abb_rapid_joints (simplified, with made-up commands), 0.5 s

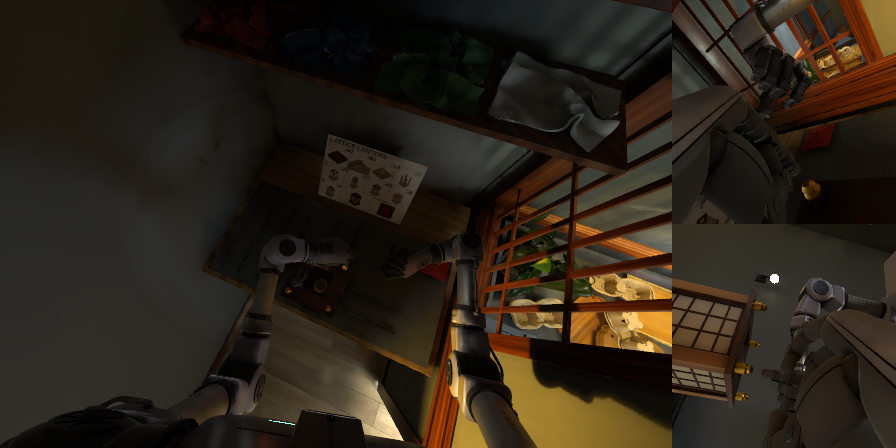R joints 10 13 83 96 -109 -156, 403 -117 301, 30 89 -35, -89 40 23, 20, tips 16 22 108, 23 71 110, 5 43 74, -11 40 66, -27 37 59. L joints -4 -4 95 -127 80 101, 370 0 293, 3 -34 -94, -26 90 -34, 0, tips 21 -44 80, 20 -46 124, 5 -44 74, -11 -40 66, -27 -37 60. Torso joints 786. Base. Camera 215 7 1023, 36 5 -93, 13 -99 0
T_ROB_R: MoveAbsJ [10.2,13.3,82.5,95.7,-109.1,-156.3], v10, fine, tool0;
T_ROB_R: g_MoveTo 20.0;
T_ROB_R: Set_thumb [15.6,22.1,108.3];
T_ROB_R: Set_index [23.1,70.8,109.6];
T_ROB_R: Set_middle [5.0,43.3,74.3];
T_ROB_R: Set_ring [-11.3,39.8,66.1];
T_ROB_R: Set_little [-27.0,37.3,59.3];
T_ROB_L: MoveAbsJ [-4.5,-3.9,95.1,-127.5,80.4,101.3], v10, fine, tool0;
T_ROB_L: g_MoveTo 0.0;
T_ROB_L: Set_thumb [20.9,-44.2,80.1];
T_ROB_L: Set_index [20.3,-46.3,124.3];
T_ROB_L: Set_middle [5.0,-43.6,74.3];
T_ROB_L: Set_ring [-11.3,-40.3,66.1];
T_ROB_L: Set_little [-27.0,-37.2,59.6];
Set_torso [786.3];
Set_base [0.0,0.0,0.0];

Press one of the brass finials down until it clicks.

T_ROB_R: MoveAbsJ [10.0,13.4,82.7,95.8,-109.1,-156.2], v10, fine, tool0;
T_ROB_R: Set_thumb [15.5,21.9,108.3];
T_ROB_R: Set_index [23.1,70.3,109.6];
T_ROB_R: Set_middle [5.0,43.3,74.4];
T_ROB_R: Set_ring [-11.4,40.1,65.6];
T_ROB_R: Set_little [-27.3,37.5,58.8];
T_ROB_L: MoveAbsJ [-4.7,-3.7,90.4,-126.5,77.4,97.2], v50, fine, tool0;
T_ROB_L: g_MoveTo 0.3;
T_ROB_L: Set_thumb [20.8,-44.5,79.9];
T_ROB_L: Set_index [20.4,-47.0,125.2];
T_ROB_L: Set_middle [5.0,-43.4,74.7];
T_ROB_L: Set_ring [-11.2,-40.4,66.0];
T_ROB_L: Set_little [-26.9,-37.2,59.5];
